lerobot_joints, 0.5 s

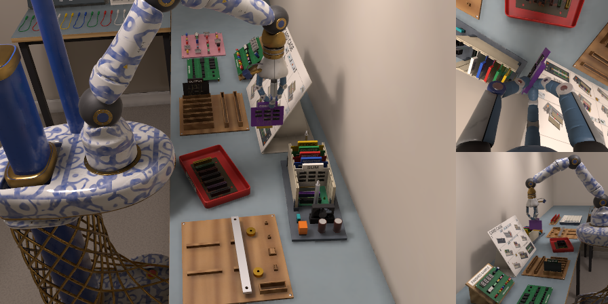R joints -12 29 5 91 -5 62 -69, 530 121 229, -2 -5 -100, 4 100 -5, 5, tips 0 -13 146, 7 7 145, -7 7 144. Torso joints 577. Base. Camera 320 -1063 1003, 5 78 -63, 100 -9 -3
{"j1.pos": -12.1, "j2.pos": 28.9, "j3.pos": 4.7, "j4.pos": 90.8, "j5.pos": -5.1, "j6.pos": 62.4, "j7.pos": -68.7, "grip.pos": 3, "thumb_x.pos": 0.0, "thumb_y.pos": -12.6, "thumb_z.pos": 146.4, "index_x.pos": 6.6, "index_y.pos": 6.6, "index_z.pos": 144.5, "middle_x.pos": -6.8, "middle_y.pos": 6.7, "middle_z.pos": 144.3, "t1.pos": 576.5, "forward.pos": 0.0, "left.pos": 0.0, "turn_left.pos": 0.0}

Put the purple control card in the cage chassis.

{"j1.pos": -1.2, "j2.pos": 36.8, "j3.pos": 2.5, "j4.pos": 77.5, "j5.pos": -5.8, "j6.pos": 67.6, "j7.pos": -81.0, "grip.pos": 0, "thumb_x.pos": 0.0, "thumb_y.pos": -2.3, "thumb_z.pos": 140.9, "index_x.pos": -0.8, "index_y.pos": -0.5, "index_z.pos": 139.7, "middle_x.pos": 0.2, "middle_y.pos": 0.6, "middle_z.pos": 139.6, "t1.pos": 576.5, "forward.pos": 0.0, "left.pos": 0.0, "turn_left.pos": 0.0}
